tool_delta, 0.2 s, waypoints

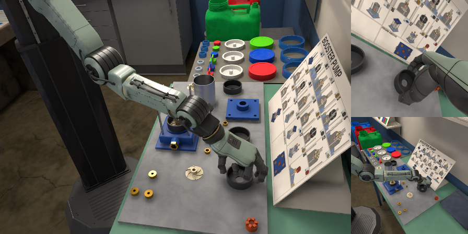R 108 702 598, 0 100 0, 93 0 -36, 83, tips 19 5 149, 31 106 150, 9 107 150, -13 48 80. Base. Camera 1548, -8 61 79, 99 13 0

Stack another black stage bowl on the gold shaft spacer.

R500500500500500500478t500505500i500494500m500493500r500500499 B500500500
